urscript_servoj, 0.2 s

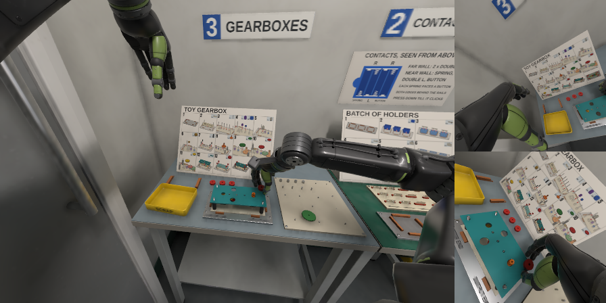R joints 123 77 -116 123 71 -69 54, 443 -328 60, -3 -1 -100, 100 -8 -3, 30, tips 15 24 124, 23 69 126, 7 69 125, -10 40 66, -22 39 59. L joints 128 -8 -71 38 86 -95 30, 516 -80 387, -1 0 -100, -94 33 1, 96, tips 15 12 123, 21 -106 124, 4 -106 125, -13 -107 122, -28 -104 102. Torso joints 259. Base. Camera 103 -41 445, 79 -37 -50, -42 -91 0
servoj([2.1443, 1.3382, -2.0272, 2.1518, 1.2318, -1.2091, 0.9502]) # right
rq_move(175) # right
set_thumb([0.015, 0.024, 0.124]) # right
set_index([0.023, 0.069, 0.126]) # right
set_middle([0.007, 0.069, 0.125]) # right
set_ring([-0.010, 0.040, 0.066]) # right
set_little([-0.022, 0.039, 0.059]) # right
servoj([2.2368, -0.1330, -1.2467, 0.6627, 1.4939, -1.6632, 0.5243]) # left
rq_move(0) # left
set_thumb([0.015, 0.012, 0.123]) # left
set_index([0.021, -0.106, 0.124]) # left
set_middle([0.004, -0.106, 0.125]) # left
set_ring([-0.013, -0.107, 0.122]) # left
set_little([-0.028, -0.104, 0.102]) # left
set_torso([0.259])
set_base([0.000, 0.000, 0.0000])

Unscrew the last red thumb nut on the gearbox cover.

servoj([2.1036, 1.1917, -2.0033, 2.1734, 1.1271, -1.4893, 1.5061]) # right
rq_move(176) # right
set_index([0.023, 0.070, 0.126]) # right
set_ring([-0.010, 0.040, 0.065]) # right
set_little([-0.021, 0.039, 0.059]) # right
set_base([0.000, 0.000, 0.0004])
